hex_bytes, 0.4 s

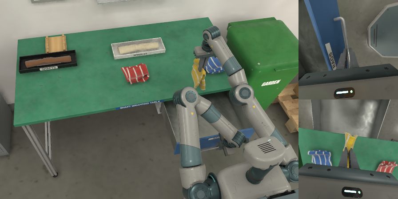R 359 1161 1113, 0 100 1, -97 0 -23, 7. L 473 1442 755, -8 95 31, 23 32 -92, 10. Base. Camera 2195, 4 80 60, 100 -5 0

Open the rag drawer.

800800800800800800F1C8028807D57BA7F67EAFF6800800800
